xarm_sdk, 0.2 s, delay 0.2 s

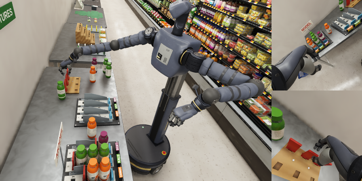R 662 -505 122, 0 -1 -100, 93 -37 0, 25, tips 15 27 125, 24 67 126, 6 67 125, -10 40 66, -22 40 59. L 367 434 318, -1 0 -100, -91 41 1, 18, tips 15 -30 124, 24 -64 125, 6 -63 125, -10 -41 66, -21 -39 59. Base. Camera 944 759 921, -52 -62 -59, -82 54 16
right.set_servo_cartesian([662.0, -504.8, 121.7, 179.8, 0.6, 68.1])
right.set_gripper_position(225)
right.move_thumb(15.1, 26.7, 124.7)
right.move_index(23.6, 66.8, 125.7)
right.move_middle(6.4, 67.3, 125.5)
right.move_ring(-9.6, 40.4, 65.8)
right.move_little(-21.5, 39.6, 59.1)
left.set_servo_cartesian([367.4, 433.6, 318.3, 179.3, -0.2, -114.4])
left.set_gripper_position(160)
left.move_thumb(15.0, -30.3, 124.1)
left.move_index(23.8, -63.7, 125.1)
left.move_middle(6.4, -63.2, 125.0)
left.move_ring(-9.7, -40.6, 66.3)
left.move_little(-21.0, -39.4, 59.2)
base.move(0.0, 0.0, 0.0)

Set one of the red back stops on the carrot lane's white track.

right.set_servo_cartesian([662.3, -504.1, 100.2, 179.7, 0.6, 68.1])
right.set_gripper_position(88)
right.move_thumb(15.2, 34.7, 124.6)
right.move_index(23.6, 57.2, 125.7)
right.move_middle(6.3, 59.3, 125.4)
right.move_ring(-9.7, 40.6, 65.2)
right.move_little(-21.3, 39.5, 59.1)
left.set_servo_cartesian([367.6, 433.5, 318.1, 179.3, -0.2, -114.4])
left.set_gripper_position(162)
left.move_thumb(15.0, -29.7, 124.2)
left.move_index(23.8, -64.2, 124.8)
left.move_middle(6.4, -63.4, 124.9)
left.move_ring(-9.7, -40.6, 65.9)
left.move_little(-20.9, -39.5, 58.9)
